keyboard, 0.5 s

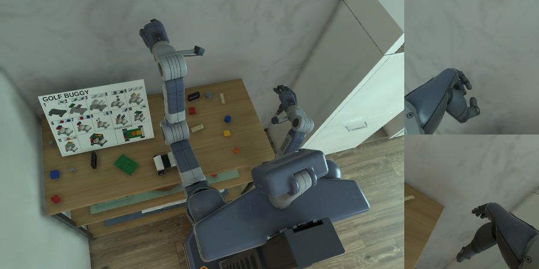R 459 1123 797, -4 87 50, -16 -50 85, 96, tips 15 -12 123, 21 106 124, 4 106 125, -13 107 122, -28 104 102. L -96 732 751, -22 80 55, 31 59 -74, 11, tips 18 -29 106, 18 -65 108, 6 -44 74, -10 -40 66, -21 -39 59. Base. Camera 1268, 8 88 47, 100 -9 0

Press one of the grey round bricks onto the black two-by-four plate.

L> d101 f63 w67 e9 j2
